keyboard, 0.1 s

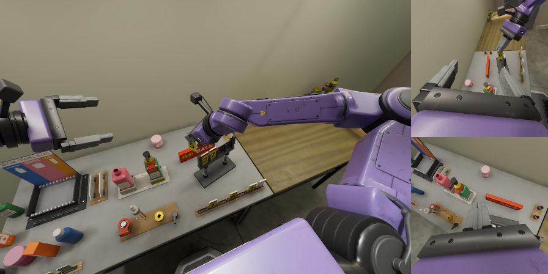R -51 416 352, -55 76 34, 53 0 85, 4. L -261 275 287, 66 43 62, 47 41 -78, 94. Base. Camera 1555, 0 76 64, 100 0 0

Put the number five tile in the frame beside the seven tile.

R> d6 w2 q4 x4
